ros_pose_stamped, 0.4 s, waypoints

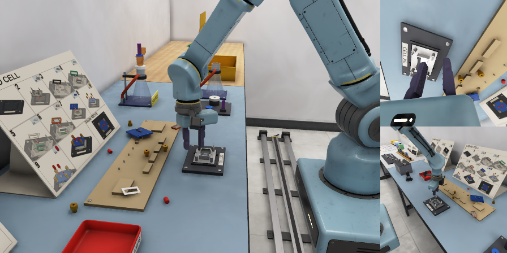R 492 8 73, -3 11 -99, 85 52 3, 31. Base. Camera 382 765 459, 13 -91 -40, -99 -14 1
pose: {position: {x: 0.4917, y: 0.0080, z: 0.0729}, orientation: {x: -0.487, y: -0.871, z: -0.041, w: 0.041}}
gripper: {position: 0.0311}
base: {forward: 0.0000, left: 0.0000, turn_left: 0.000}

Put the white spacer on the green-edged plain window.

pose: {position: {x: 0.5269, y: 0.0668, z: 0.0789}, orientation: {x: -0.189, y: -0.982, z: 0.002, w: 0.022}}
base: {forward: 0.0000, left: -0.0001, turn_left: 0.000}
